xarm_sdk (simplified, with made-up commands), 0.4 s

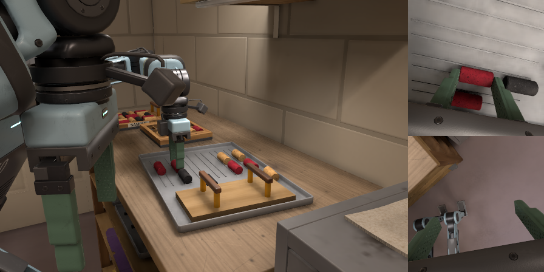R 403 -364 192, 0 0 -100, 0 -100 0, 110. L 453 195 34, 0 -1 -100, 33 -94 1, 48. Base. Camera 509 -666 369, 2 95 -30, 100 -3 -2
right.set_servo_cartesian([402.7, -364.0, 192.2, 180.0, 0.0, 0.0])
right.set_gripper_position(850)
left.set_servo_cartesian([453.2, 194.9, 33.8, 179.7, 0.1, 19.2])
left.set_gripper_position(373)
base.move(0.0, 0.0, 0.0)

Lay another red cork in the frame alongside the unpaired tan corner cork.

right.set_servo_cartesian([402.8, -363.8, 192.4, 180.0, 0.0, 0.0])
left.set_servo_cartesian([452.8, 211.5, 66.7, 179.7, 0.1, 19.2])
left.set_gripper_position(342)
base.move(-0.1, -0.1, 0.0)
